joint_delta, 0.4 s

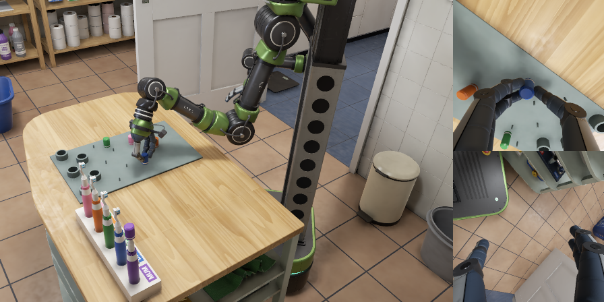R joints -1 -48 138 0 -109 0, 184 -220 760, 37 0 -93, 93 0 37, 126, tips 0 -75 146, 12 74 147, -12 74 147. L joints 21 9 117 -29 -100 -139, 467 415 889, -1 -5 -100, 29 96 -5, 14, tips 0 16 145, 12 -15 147, -12 -15 146. Torso joints 566. Base. Camera 103 1579 1806, 6 -80 -59, -99 -12 6

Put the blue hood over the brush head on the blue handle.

Ri500500500m500500500 L613601488531450392486t500488495i500511496m500509497 B500500500
